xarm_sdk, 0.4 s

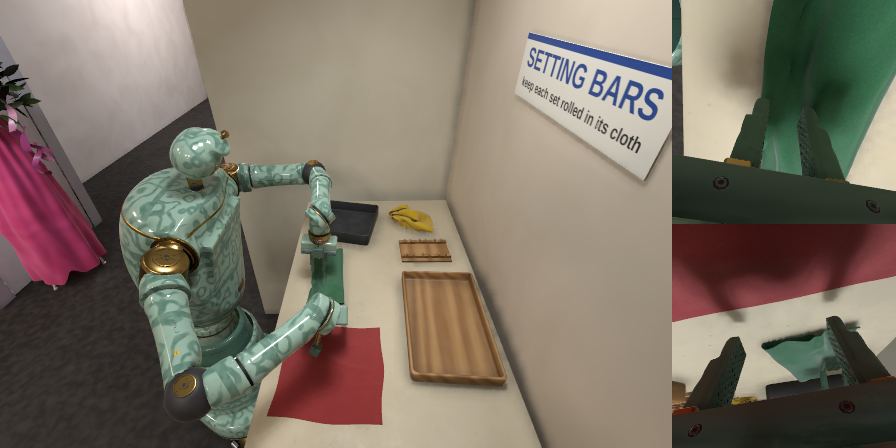R 488 -196 37, 0 62 -79, -100 2 1, 70. L 439 4 40, -10 0 -99, 99 0 -10, 26. Base. Camera 577 -816 786, -7 82 -57, 100 5 -5
right.set_servo_cartesian([488.0, -196.4, 37.1, 179.1, 38.2, -91.7])
right.set_gripper_position(543)
left.set_servo_cartesian([438.7, 3.6, 39.9, -174.0, 0.2, 89.8])
left.set_gripper_position(201)
base.move(0.0, 0.0, 0.0)

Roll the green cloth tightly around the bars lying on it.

right.set_servo_cartesian([488.0, -196.3, 37.1, 179.1, 38.2, -91.7])
left.set_servo_cartesian([424.4, 0.5, 27.7, -173.3, 0.2, 89.8])
base.move(0.1, 0.0, 0.0)
